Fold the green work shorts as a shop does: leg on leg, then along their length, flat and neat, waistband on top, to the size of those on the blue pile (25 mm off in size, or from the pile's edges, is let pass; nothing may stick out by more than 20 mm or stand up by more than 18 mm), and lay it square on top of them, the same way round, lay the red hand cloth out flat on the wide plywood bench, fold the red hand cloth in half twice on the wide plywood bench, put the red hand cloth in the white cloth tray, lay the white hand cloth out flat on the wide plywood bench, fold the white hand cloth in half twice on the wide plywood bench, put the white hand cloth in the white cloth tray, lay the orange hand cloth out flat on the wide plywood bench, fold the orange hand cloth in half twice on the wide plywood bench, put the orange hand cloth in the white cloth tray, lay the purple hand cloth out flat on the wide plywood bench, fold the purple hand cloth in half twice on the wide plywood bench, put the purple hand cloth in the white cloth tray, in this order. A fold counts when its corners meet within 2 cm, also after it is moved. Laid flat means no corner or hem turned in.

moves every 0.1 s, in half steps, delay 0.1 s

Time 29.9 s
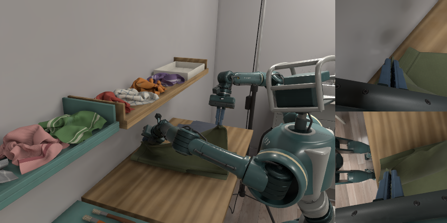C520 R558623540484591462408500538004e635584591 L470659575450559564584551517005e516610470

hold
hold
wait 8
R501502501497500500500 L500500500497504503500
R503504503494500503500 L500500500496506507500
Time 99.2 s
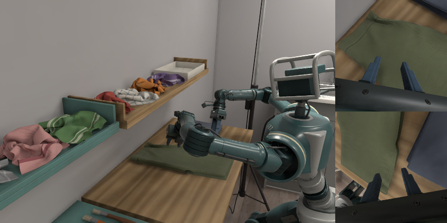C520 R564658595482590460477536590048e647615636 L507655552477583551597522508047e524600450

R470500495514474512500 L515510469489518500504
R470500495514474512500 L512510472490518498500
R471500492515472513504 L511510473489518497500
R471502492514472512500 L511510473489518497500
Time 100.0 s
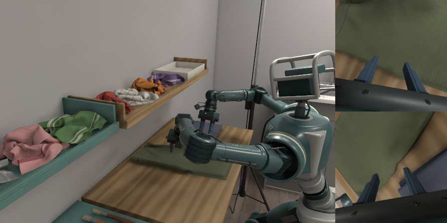C520 R551660592483594470435512575053e633614632 L513660540494591540597516479054e525603444

R475524491510468505503 L509524480488514493500
R476528489508468503500 L508528482488512493500e497500508
R479532492508470503500 L506528483488512493503
R479534492510470505500 L506528486488512493500
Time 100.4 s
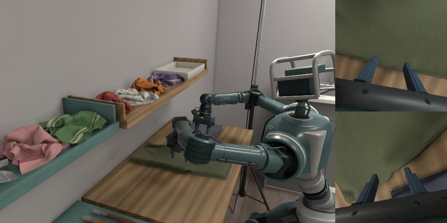C520 R546665590487595472418506557056e625616629 L515665536503595532595508468055e525604445

R479530492510472505500 L505528487488512493500
R486524494507480502500 L505522490492510494500
R492514497504488502500 L503514494496506496500
R496506498501494501500
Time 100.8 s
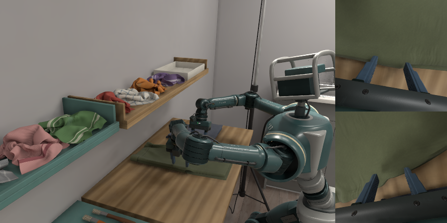C520 R542671589490597476409501541056e619618626 L516671533510597524592500460057e523606447

L500500500
hold
hold
R500504500 L499504501
R500508500 L500508503
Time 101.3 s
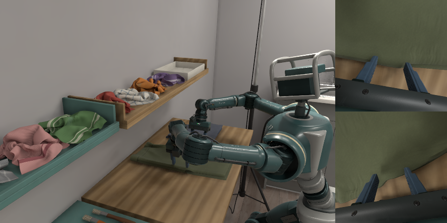C520 R542672588490597476408501540056e618619625 L516671533511597524592500460057e523606447

R499512499 L503514506499500501500
R499514496 L503516506
R499514496 L503516506
R499512496501500501500 L503516506
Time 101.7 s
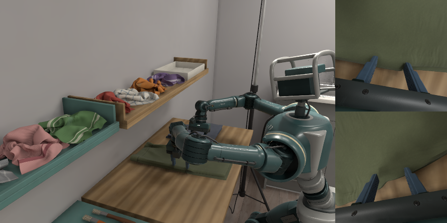C520 R542674588490597476408501540056e618620625 L516674534510597523592500460057e523607449

R499510499 L501512504500500500497
R499510499 L503510503500500500509
L501506501
hold
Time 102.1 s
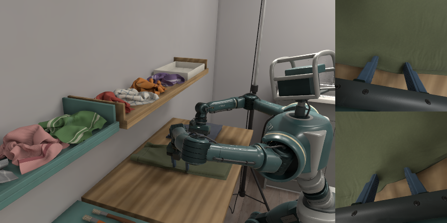C520 R541676587490597477408500540056e618621625 L516676535510597523592500460056e522608450

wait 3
R500502500 L500502500
R500504500 L500504500
R500508500 L500508500
R500508500 L500508500
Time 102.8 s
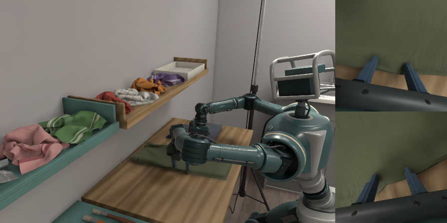C520 R541677587490597477408500540056e618621625 L517677535510597523592500460056e522608450

R500508500
R500510500 L500508497500498500500
hold
L499508499
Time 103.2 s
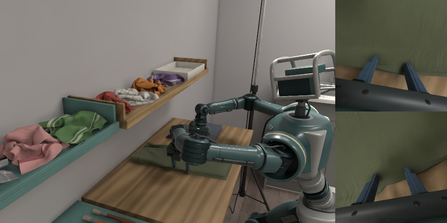C520 R541678587489597476408500540056e618622625 L517677535509597524592501460056e522608450

R500510500500500500495 L499508499499500499495
hold
L500510497
R499508501500500500497 L500508500499500499497
